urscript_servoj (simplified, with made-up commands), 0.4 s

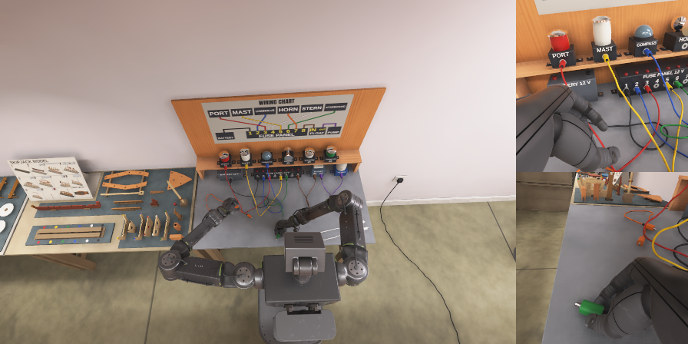R joints 87 13 -140 97 39 11 82, 347 62 12, -51 27 -82, 47 88 0, 4, tips 13 27 105, 13 51 106, 5 36 62, -9 33 56, -18 32 50. L joints 99 86 -120 122 57 -24 76, 471 276 172, 11 -57 -82, -98 -18 0, 12, tips 12 -22 104, 13 -57 105, 5 -37 62, -8 -34 55, -18 -33 50. Torso joints 754. Base. Camera -111 94 1538, 50 4 -87, -2 -100 -6
right: servoj([1.5194, 0.2288, -2.4416, 1.6855, 0.6758, 0.1869, 1.4316])
right: rq_move(243)
right: set_thumb([0.013, 0.027, 0.105])
right: set_index([0.013, 0.051, 0.106])
right: set_middle([0.005, 0.036, 0.062])
right: set_ring([-0.009, 0.033, 0.056])
right: set_little([-0.018, 0.032, 0.050])
left: servoj([1.7241, 1.4975, -2.0972, 2.1368, 0.9977, -0.4241, 1.3328])
left: rq_move(216)
left: set_thumb([0.012, -0.022, 0.104])
left: set_index([0.013, -0.057, 0.105])
left: set_middle([0.005, -0.037, 0.062])
left: set_ring([-0.008, -0.034, 0.055])
left: set_little([-0.018, -0.033, 0.050])
set_torso([0.754])
set_base([0.000, 0.000, 0.0000])

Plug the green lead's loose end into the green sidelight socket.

right: servoj([1.5182, 0.2286, -2.4424, 1.6845, 0.6757, 0.1867, 1.4314])
right: rq_move(255)
right: set_thumb([0.013, 0.039, 0.101])
right: set_index([0.015, 0.039, 0.101])
right: set_middle([0.005, 0.036, 0.060])
right: set_ring([-0.009, 0.034, 0.053])
right: set_little([-0.017, 0.033, 0.048])
left: rq_move(217)
left: set_thumb([0.012, -0.023, 0.104])
left: set_little([-0.017, -0.033, 0.049])
